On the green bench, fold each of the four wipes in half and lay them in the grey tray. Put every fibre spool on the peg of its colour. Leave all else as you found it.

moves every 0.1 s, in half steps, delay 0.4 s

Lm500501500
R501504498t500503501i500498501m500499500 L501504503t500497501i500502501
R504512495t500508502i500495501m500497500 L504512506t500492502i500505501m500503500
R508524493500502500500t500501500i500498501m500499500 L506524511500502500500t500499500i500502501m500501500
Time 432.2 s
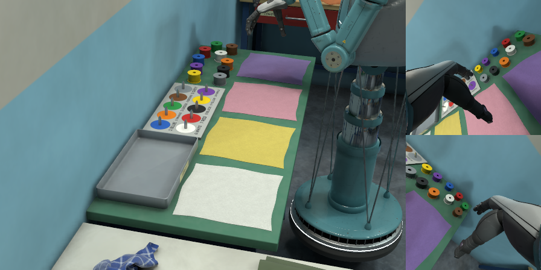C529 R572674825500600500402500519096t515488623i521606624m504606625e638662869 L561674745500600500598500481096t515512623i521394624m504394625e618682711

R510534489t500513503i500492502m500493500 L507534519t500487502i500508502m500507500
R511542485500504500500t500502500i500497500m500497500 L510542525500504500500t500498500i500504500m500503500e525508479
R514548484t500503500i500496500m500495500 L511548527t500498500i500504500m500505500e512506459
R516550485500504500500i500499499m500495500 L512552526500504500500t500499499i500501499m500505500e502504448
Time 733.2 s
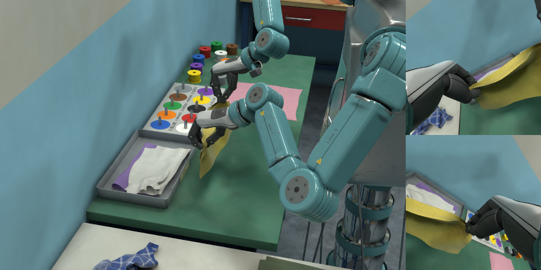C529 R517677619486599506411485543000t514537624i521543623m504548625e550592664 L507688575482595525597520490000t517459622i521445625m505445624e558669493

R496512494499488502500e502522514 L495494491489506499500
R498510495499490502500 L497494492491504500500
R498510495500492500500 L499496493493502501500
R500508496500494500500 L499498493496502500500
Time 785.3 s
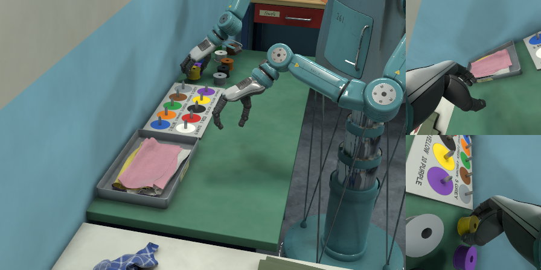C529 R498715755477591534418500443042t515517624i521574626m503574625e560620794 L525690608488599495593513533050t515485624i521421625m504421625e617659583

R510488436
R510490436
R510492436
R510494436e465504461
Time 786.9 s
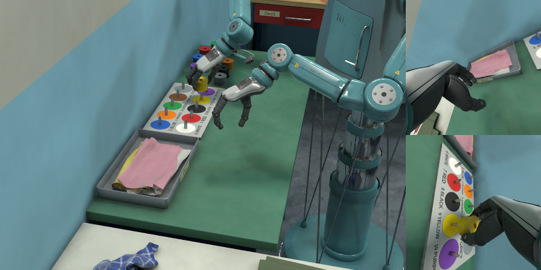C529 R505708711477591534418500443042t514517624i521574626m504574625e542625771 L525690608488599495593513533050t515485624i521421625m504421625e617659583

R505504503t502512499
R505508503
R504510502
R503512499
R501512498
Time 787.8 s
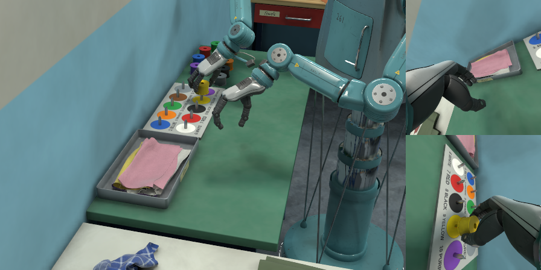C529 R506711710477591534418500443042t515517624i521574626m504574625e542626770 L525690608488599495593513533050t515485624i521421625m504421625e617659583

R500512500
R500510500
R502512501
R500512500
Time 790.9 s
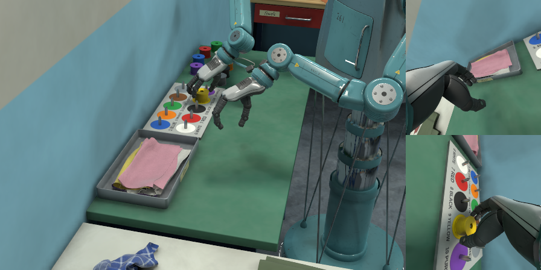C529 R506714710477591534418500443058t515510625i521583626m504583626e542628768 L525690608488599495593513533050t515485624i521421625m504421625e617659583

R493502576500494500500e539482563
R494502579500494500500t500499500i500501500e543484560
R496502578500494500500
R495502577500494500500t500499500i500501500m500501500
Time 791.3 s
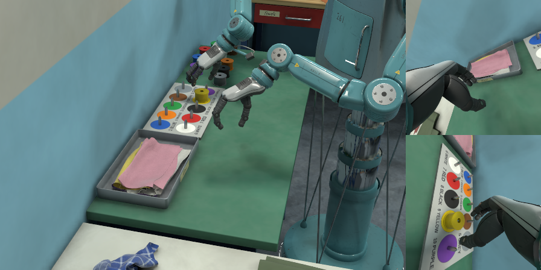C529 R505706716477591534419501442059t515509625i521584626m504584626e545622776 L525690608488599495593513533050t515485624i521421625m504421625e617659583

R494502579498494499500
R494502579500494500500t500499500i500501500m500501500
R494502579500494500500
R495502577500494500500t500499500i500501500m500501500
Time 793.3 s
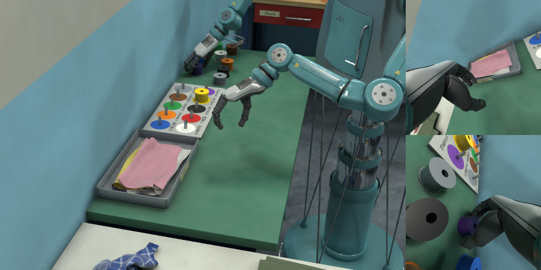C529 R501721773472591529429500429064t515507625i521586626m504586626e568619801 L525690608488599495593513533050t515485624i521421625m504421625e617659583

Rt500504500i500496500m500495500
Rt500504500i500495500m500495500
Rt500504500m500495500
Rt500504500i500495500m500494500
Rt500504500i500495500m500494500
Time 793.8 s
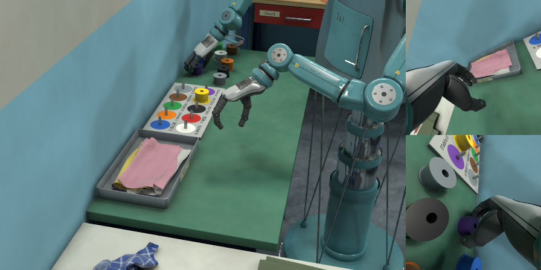C529 R501721773472591529429500429057t515510625i521583626m504582626e568619801 L525690608488599495593513533050t515485624i521421625m504421625e617659583

Rt500504500i500494500m500494500
Rt500499500i500494500m500499500
Rt500502499i500498499m500499499
Rt500507499i500497499m500498499
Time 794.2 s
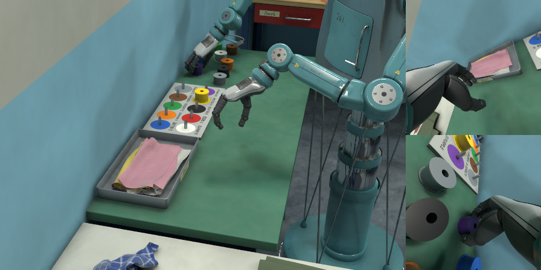C529 R501721773472591529429500429047t515515625i521578626m504576626e568619801 L525690608488599495593513533050t515485624i521421625m504421625e617659583

Rt500512499i500495499m500496499
Rt500512499i499494499
Ri499493499m500495499
hold
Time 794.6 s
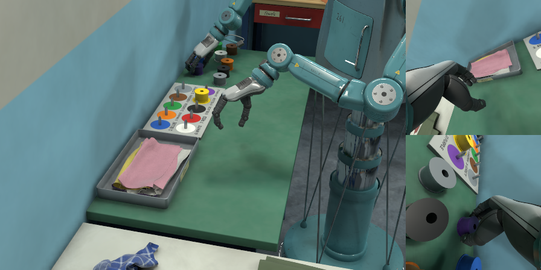C529 R501721773472591529429500429044t515514625i521573626m504573626e568619801 L525690608488599495593513533050t515485624i521421625m504421625e617659583

hold
R500490500t501511498m501495499
R500476500
R500462500
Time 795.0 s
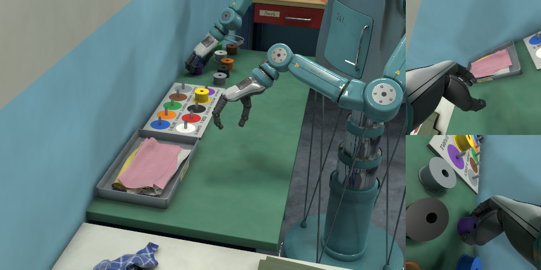C529 R501721773472591529429500429041t515517624i521574625m504573625e568619801 L525690608488599495593513533050t515485624i521421625m504421625e617659583

R500452500
R501448489500504500500
R504454478500508500500
R507472457500514500500
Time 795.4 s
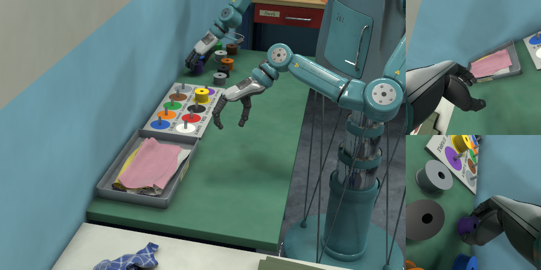C529 R501718773471591529429500429041t516517624i521573625m504572626e569618801 L525690608488599495593513533050t515485624i521421625m504421625e617659583

R510488441500518500500
R511496430500522500500
R511498430500522500500
R511498430500522500500
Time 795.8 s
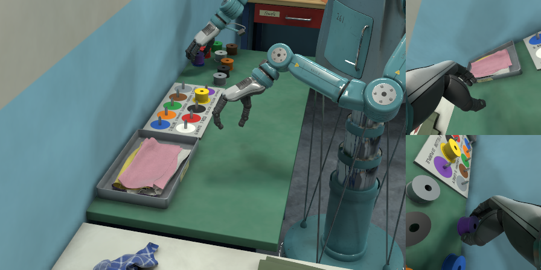C529 R501708770473591530426500433041t516517624i521573625m504572626e574615805 L525690608488599495593513533050t515485624i521421625m504421625e617659583

R513498431500522500500
R511498430500524500500e443508456
R511496430500524500500e442512449
R510496432502522501500e445516443
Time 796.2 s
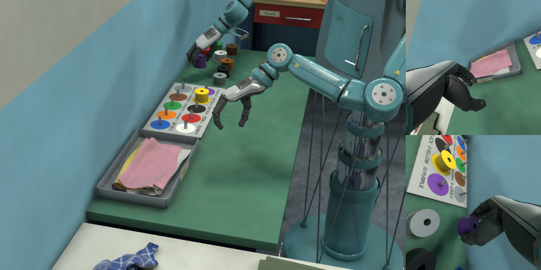C529 R504707756478591534417500445041t516517624i521573625m504572626e568616801 L525690608488599495593513534050t515485624i521421625m504421625e617659583

R512502433500520500500e449516443
R511508439500514500500e456518444
R509512449500508500500
R507514461500504500500
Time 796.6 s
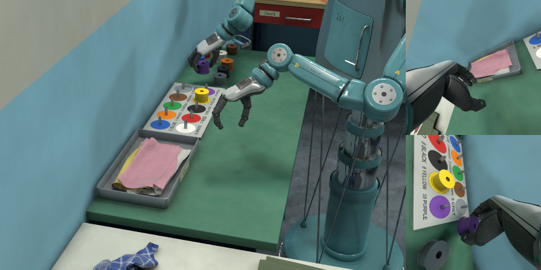C529 R507706741484591537408500460041t516517624i521573625m504572626e557619792 L525690608488599495593513534050t515485624i521421625m504421625e617659583

R504512473
R501508487
hold
hold
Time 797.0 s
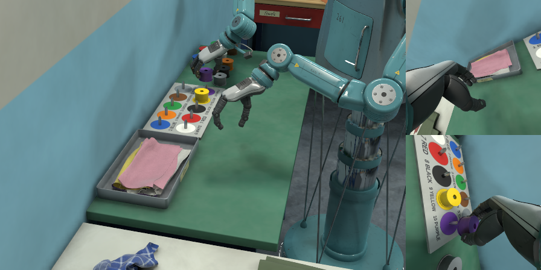C529 R509708729487591539405500469041t516517624i521573625m504572626e548623780 L525690608488599495593513533050t515485624i521421625m504421625e617660583

hold
R502502501
R501504503
R500508504
R500510504
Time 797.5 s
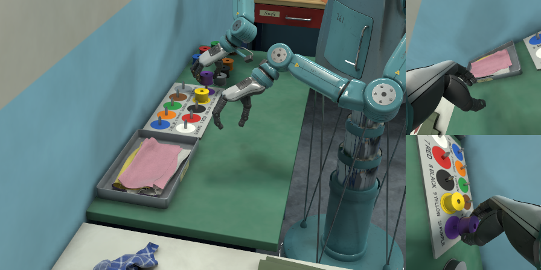C529 R509709726487591539405500469041t516517624i521573625m504572626e546625777 L525690608488599495593513533050t515485624i521421625m504421625e617659583

R499512502
R500512500
R500512500
R500512500
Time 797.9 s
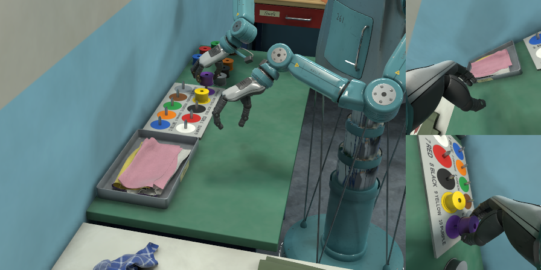C529 R509710727488591539405500469041t516517624i521573625m504572626e546625777 L525690608488599495593513533050t515485624i521421625m504421625e617659583

R501512498
R501510498
R500510500
R500512500
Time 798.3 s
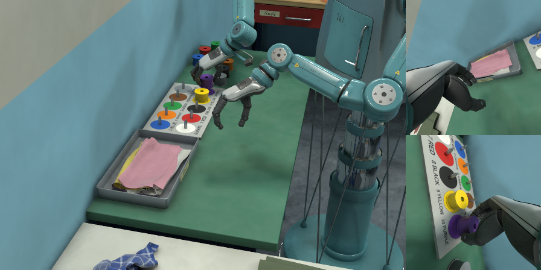C529 R509713727487591539405500469041t516517624i521573625m504572626e546626777 L525690608488599495593513533050t515485624i521421625m504421625e617659583

R500512500
R500512500
R500510500
R500508500
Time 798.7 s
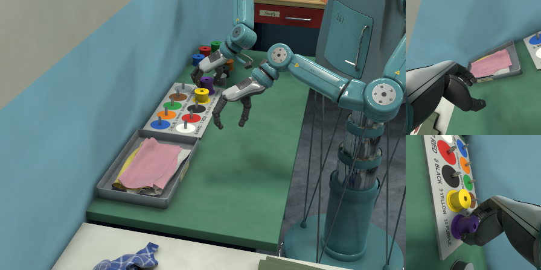C529 R509715727487591539405500469041t516517624i521573625m504572626e546628776 L525690608488599495593513533050t515485624i521421625m504421625e617659583

R500506500
R500504500
hold
hold
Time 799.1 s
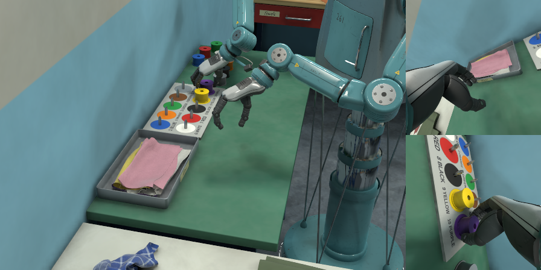C529 R509718727487591539405500469041t516517624i521573625m504572626e546629775 L525690608488599495593513533050t515485624i521421625m504421625e617659583

Rt500507499i500496499m500497499
Rt500501500i500499500m500499500
Rt500499500i500501500m500501500
Rt500499500i500502500m500502500
Rt500498500i500502500m500503500
Rt500498500i500503500m500503500
Rt500494500i500508500m500509500
Rt500496500i500507500
Rt500498500
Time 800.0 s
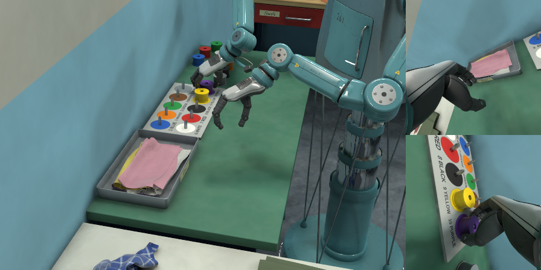C529 R509718727487591539405500469045t515515624i521575625m504574626e546629775 L525690608488599495593513533050t515485624i521421625m504421625e617659583

hold
hold
hold
R500488500
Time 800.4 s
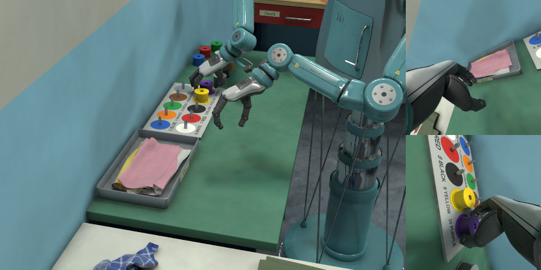C529 R509719727487591539405500469057t515510624i521582625m504583626e546629775 L525690608488599495593513533050t515485624i521421625m504421625e617659583

R500472500
R500454500e502472514
R502446505t500499500i500502500m500501499
R510456520500496500500
R521472539500490500500t500498500i500502500m500502500
R531486552500486500500
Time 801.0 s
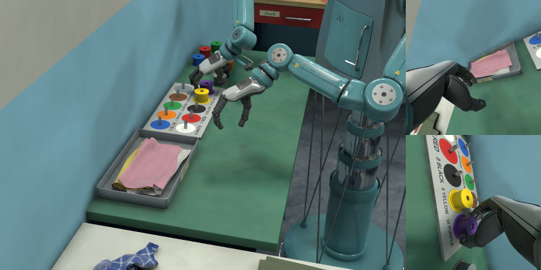C529 R509716727487591539405500469058t515510624i521583625m504583626e546628776 L525690608488599495593513533050t515485624i521421625m504421625e617659583

R538498560500484500500t500498500i500502500m500502500
R538504564500484500500
R536506564501484498500
R533516553501486498500t500499500
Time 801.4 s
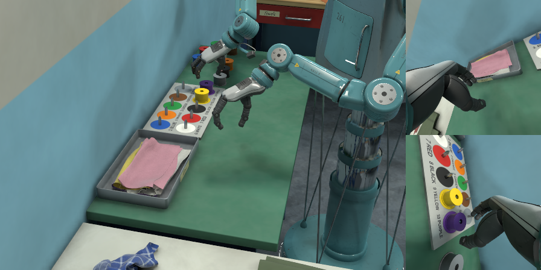C529 R511707731486591538406500466061t515509624i521585625m504585625e550622783 L525690608488599495593513533050t515485624i521421625m504421625e617659584

R525530541500488500500
R511548523
R503558508
R500552500
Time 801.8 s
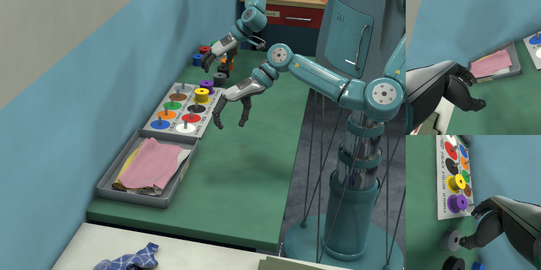C529 R519707744482591536411500455064t515507624i521586625m504586625e562619796 L525690608488599495593513533050t515485624i521421625m504421625e617659584

R501536498
R501518498
R500506500
hold
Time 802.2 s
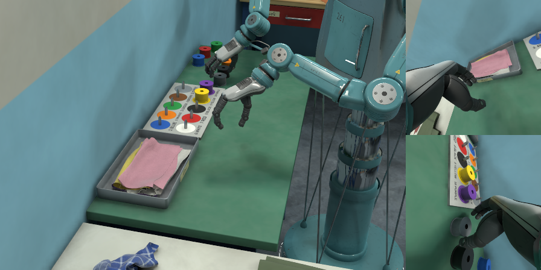C529 R522716750480591535413500450065t515507624i521587625m504586625e564621798 L525690608488599495593513534050t515485624i521421625m504421625e617659583

hold
Rt500505500i500495500m500495500
hold
Rt500505500i500495500m500495500
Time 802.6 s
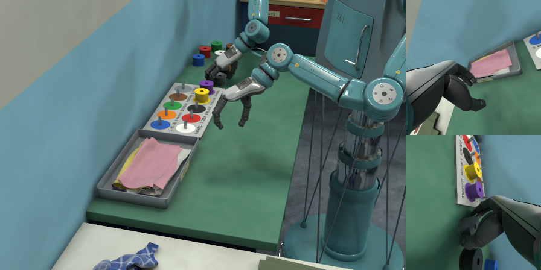C529 R522721750480591535413500450065t515507624i521587625m504586625e562624795 L525690608488599495593513533050t515485624i521421625m504421625e617659584

Rt500505500i500495500m500495500
Rt500504500i500495500m500495500
Rt500504500i500495500m500495500
Rt500504500i500495500m500495500
Rt500504500i500495500m500495500
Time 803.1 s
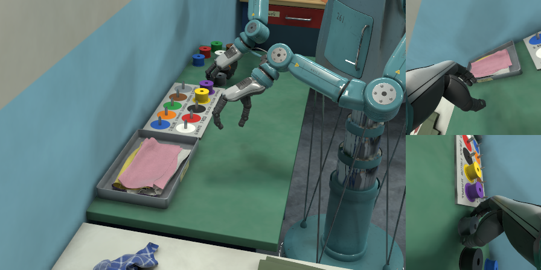C529 R522721750480591535413500450054t515512624i521581625m504581625e562624795 L525690608488599495593513533050t515485624i521421625m504421625e617659584

Rt500499500i500499500m501500500
Rt500504500i500498500m500500499
Rt500509499i500496499m500499499
Rt501512499i500494499m500497500
Rt501510499m500497500
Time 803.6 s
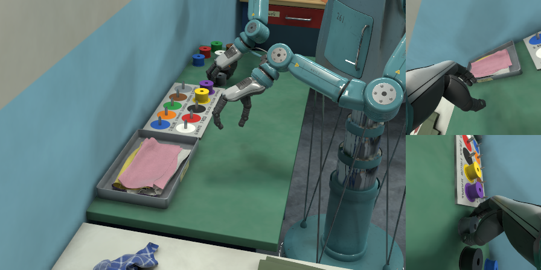C529 R522721750480591535413500450044t515516624i521575626m504575625e562624795 L525690608488599495593513533050t515485624i521421625m504421625e617659584

Rt501511499i500492499m500495500
Rm500495499
hold
Rt501511498
R500494500
R500484500
R500470500
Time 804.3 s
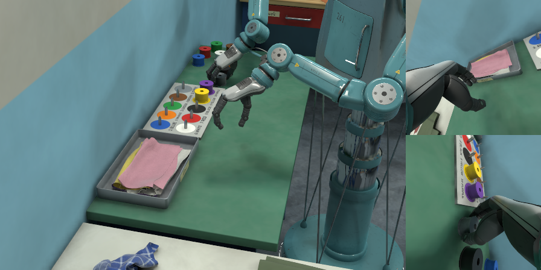C529 R522721750480591535413500450042t515517625i522574625m504574625e562624795 L525690608488599495593513533050t515485624i521421625m504421625e617659584

R500456500
R495448497
R487450494500498500500
R476464486500494500500
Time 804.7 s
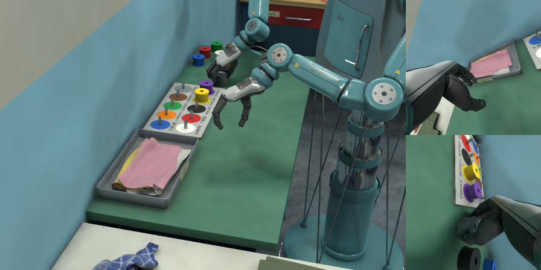C529 R522719750480591535413500450042t515517624i522574626m504574625e563623796 L525690608488599495593513533050t515485624i521421625m504421625e617659584

R457480478500490500500
R447492471500488500500
R444496469500488500500
R444498469500488500500
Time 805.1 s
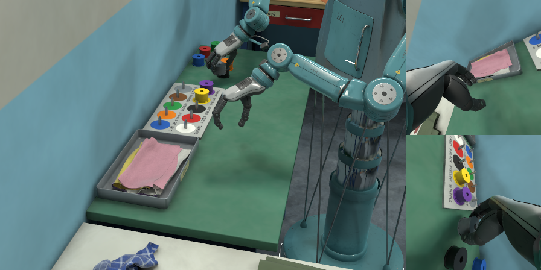C529 R521708749479591535414500449042t515517624i522574626m504574625e567619800 L525690608488599495593513533050t515485624i521421625m504421625e617659584

R444496469500488500500
R444496469500488500500
R444498469499488502500e467496471
R446502470499490502500
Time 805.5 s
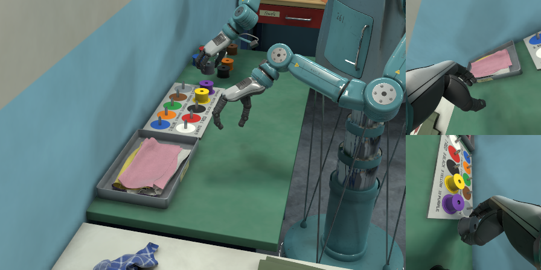C529 R510707743477591533419501442042t515517624i522574626m504574625e563619797 L525690608488599495593513533050t515485624i521421625m504421625e617659584

R451508473500492500500
R461512479
R472514485
R485510491
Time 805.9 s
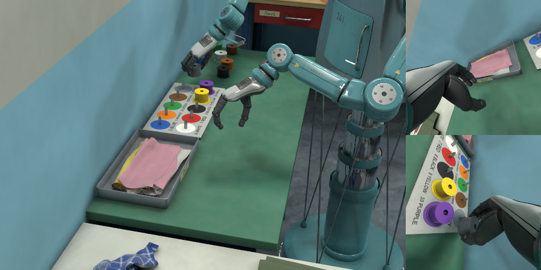C529 R497706736474591531424500435042t515517624i522574626m504574625e556619791 L525690608488599495593513533050t515485624i521421625m504421625e617659583

R493504497
hold
hold
hold
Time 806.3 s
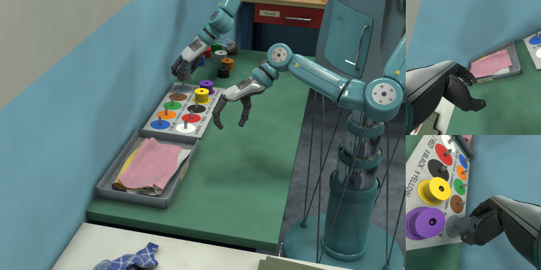C529 R490709732473591530426500433042t515517624i522574626m504574625e550620785 L525690608488599495593513533050t515485624i521421625m504421625e617659583

R500502500
R500506500
R501508498
R503510499
R500512500
R500512500
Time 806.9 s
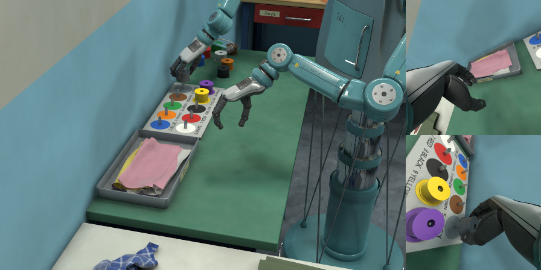C529 R489709732473591530426500433042t515517624i522574626m504574625e550621784 L525690608488599495593513533050t515485624i521421625m504421625e617659583

R500510500
R500510500
R500512500
R500512500
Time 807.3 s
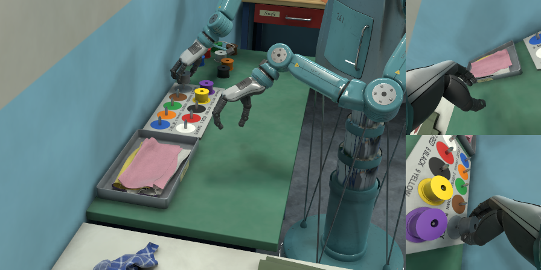C529 R489711731473591530426500433042t515517624i522574626m504574625e550622783 L525690608488599495593513533050t515485624i521421625m504421625e617659583

R500512500
R500512500
R500512500
R500510500
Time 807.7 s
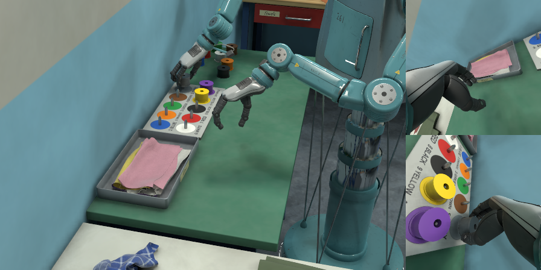C529 R489714731473591530426500433042t515517624i522574626m504574625e549624782 L525690608488599495593513533050t515485624i521421625m504421625e617659583

R500510500
R500510500
R500508500
hold
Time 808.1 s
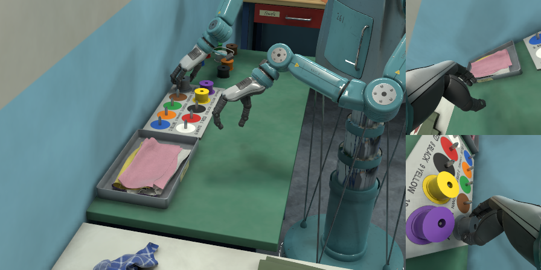C529 R489716731473591530426500433042t515517624i522574626m504574625e549625781 L525690608488599495593513533050t515485624i521421625m504421625e617659583

hold
Rt500507499i499496499m500497499
Rt500502500i500499500m500499500
Rt500499500i500501500m500501500
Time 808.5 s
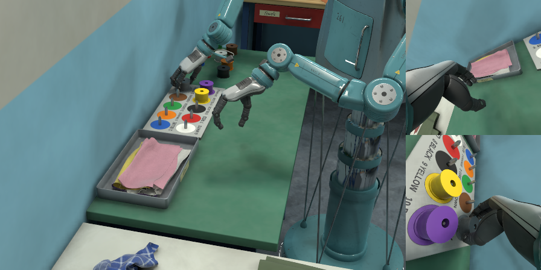C529 R489718731473591530426500433042t515517624i522574625m504574625e549626781 L525690608488599495593513533050t515485624i521421625m504421625e617659583

Rt500499500i500502500m500502500
Rt500498500i500502500m500502500
Rt500498500i500503500m500503500
R500500500t500494500i500507500m500507500
Rt500496500
Rt500498500
hold
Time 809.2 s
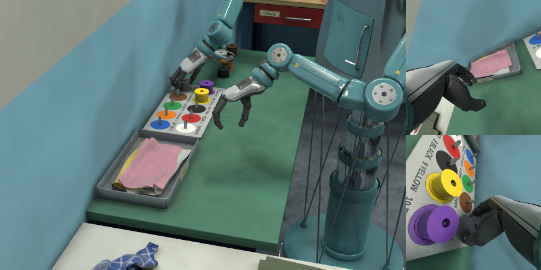C529 R489719731473591530426500433047t515514624i521576625m504576625e549626781 L525690608488599495593513533050t515485624i521421625m504421625e617659583

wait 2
R500490500
R500478500
R500464500
R501456503t500499500i500501500m500501500
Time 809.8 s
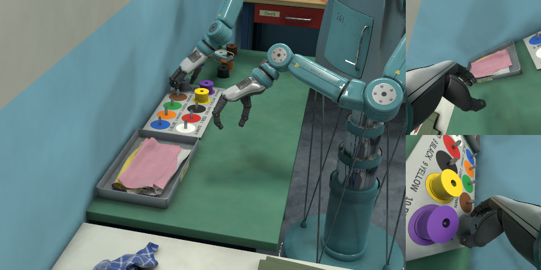C529 R489719731473591530426500433057t515510624i521583625m504583625e549626781 L525690608488599495593513533050t515485624i521421625m504421625e617659583

R507454508e509468519
R518458517500502500500i500502500m500501500e518472528
R531474532500506500500i500501500m500501500
R545492545500508500500t500499500i500501500m500501500
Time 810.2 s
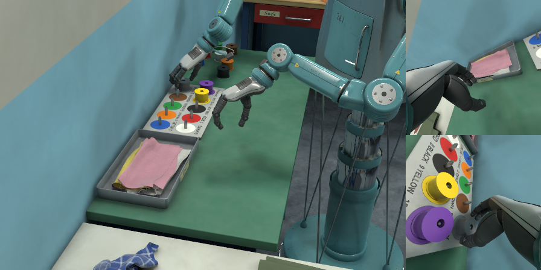C529 R489714731473591530426500433057t515510624i521583625m504583625e549624782 L525690608488599495593513533050t515485624i521421625m504421625e617659583

R551502551500508500500
R551504551500508500500t500499500i500501500m500501500
R551502551500510500500
R551502551500510500500t500499500i500501500m500501500
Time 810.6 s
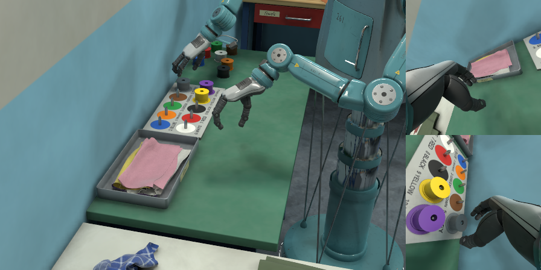C529 R493706735473591531424500434059t515510624i521584625m504584625e553619788 L525690608488599495593513533050t515485624i521421625m504421625e617659583

R550502552501508498500
R550502552501508498500t500498500i500501500m500501500
R553502552500508500500t500499500
R553502552502510501500t500499500i500501500m500501500
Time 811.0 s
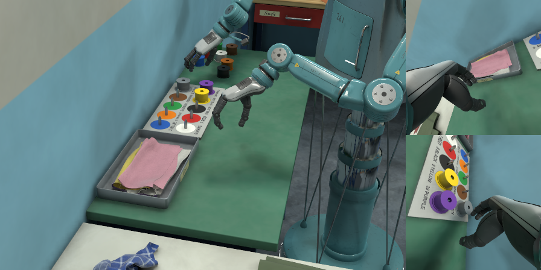C529 R504706746475591532420499440061t515509624i521585625m504585625e563618797 L525690608488599495593513533050t515485624i521421625m504421625e617659583

R551504551500510500500
R547508546500508500500
R534524536
R521544521501502498500
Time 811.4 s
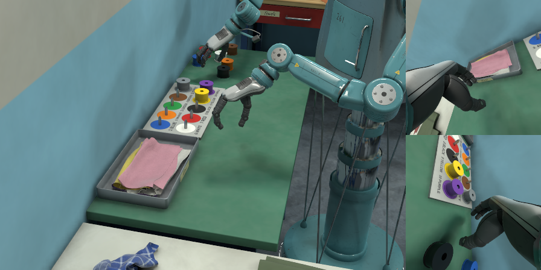C529 R515706757477591534417500444063t515508624i521586626m504586625e574615804 L525690608488599495593513533050t515485624i521421625m504421625e617659583

R507552508
R501550503500502500500
R499538502
R500528500
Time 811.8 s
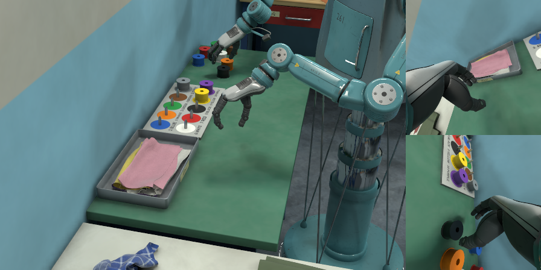C529 R525709767479591535414499449064t515507624i521586626m504586625e581613808 L525690608488599495593513533050t515485624i521421625m504421625e617659583

R500514500
hold
R500500500
hold
